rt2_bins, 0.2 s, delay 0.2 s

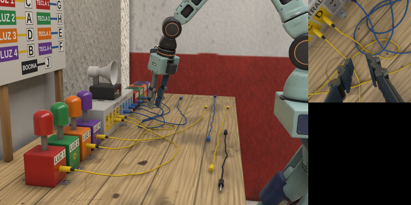R 518 -138 916, 21 -15 -97, -60 -80 -1, 30. Base. Camera 348 1149 1205, 13 -97 -22, -99 -14 1

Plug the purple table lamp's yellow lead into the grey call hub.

0 113 94 127 127 128 106 200 128 128 128
